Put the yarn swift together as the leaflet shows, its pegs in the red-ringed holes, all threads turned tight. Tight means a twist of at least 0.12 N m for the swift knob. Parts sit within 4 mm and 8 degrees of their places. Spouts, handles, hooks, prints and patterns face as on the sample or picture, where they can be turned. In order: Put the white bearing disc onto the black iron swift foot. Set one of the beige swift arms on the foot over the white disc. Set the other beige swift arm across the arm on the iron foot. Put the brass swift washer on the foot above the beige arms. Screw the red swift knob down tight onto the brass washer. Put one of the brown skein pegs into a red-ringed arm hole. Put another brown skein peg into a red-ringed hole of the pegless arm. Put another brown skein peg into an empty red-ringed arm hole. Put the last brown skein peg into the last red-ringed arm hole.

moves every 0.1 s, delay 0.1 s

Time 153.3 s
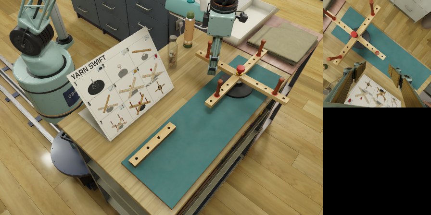C552 R552673445501600500479500402090e445541471

hold
hold
hold
hold
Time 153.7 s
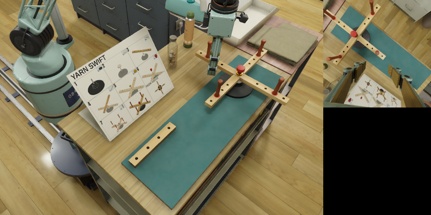C552 R552673445500600500479500402090e446542470

hold
hold
hold
hold
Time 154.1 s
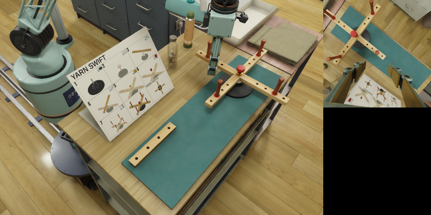C552 R552673445500600500479500402090e446542470

hold
hold
hold
hold
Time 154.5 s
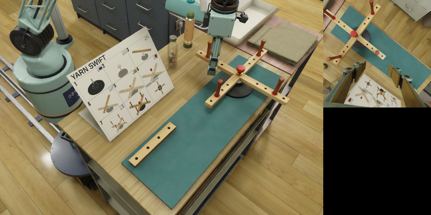C552 R552673445500600500479500402090e446542470

done
